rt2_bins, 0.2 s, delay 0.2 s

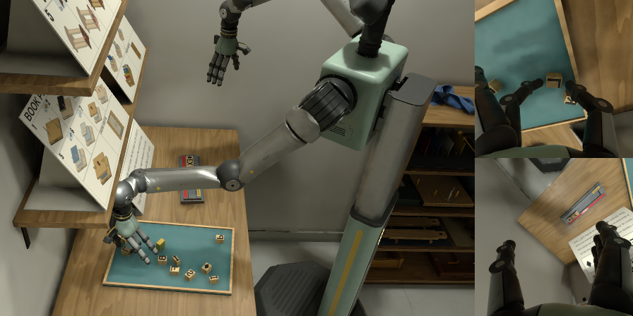R 546 2 426, 0 0 -100, 0 100 0, 126, tips 0 -75 145, 23 74 147, 0 74 147, -23 74 147. L 501 607 45, 0 -1 -100, 99 11 0, 36, tips 0 28 145, 23 -103 129, 0 -25 147, -23 -103 129. Base. Camera -262 1307 1205, 38 -70 -61, -84 -54 9

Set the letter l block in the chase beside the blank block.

0 128 128 128 128 128 128 0 128 128 128 128 128 128 128 128 128 128 128 128 128 128 127 128 128 128 208 128 128 128 128 128 128 128 129 127 128 128 128 128 128 128
